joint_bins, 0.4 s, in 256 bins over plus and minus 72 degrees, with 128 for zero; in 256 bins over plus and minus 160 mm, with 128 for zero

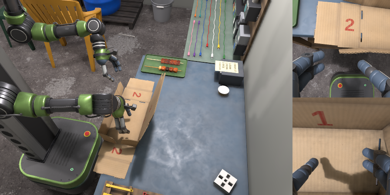R joints -15 11 77 37 -71 88, 564 -36 824, 24 -1 -97, 9 -100 4, 78, tips 0 -50 146, 12 45 147, -12 45 146. L joints 13 -16 111 48 -87 67, 442 193 881, 41 -8 -91, -6 -100 6, 58, tips 0 38 146, 12 -37 147, -12 -37 147. Torso joints 714. Base. Camera 797 -524 1684, -16 59 -79, 97 22 -4

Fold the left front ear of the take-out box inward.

126 132 115 126 136 124 169 128 122 127 128 135 128 128 134 128 129 126 125 128 131 123 117 128 128 128 128 128 128 128 128 128 128 128 128 128
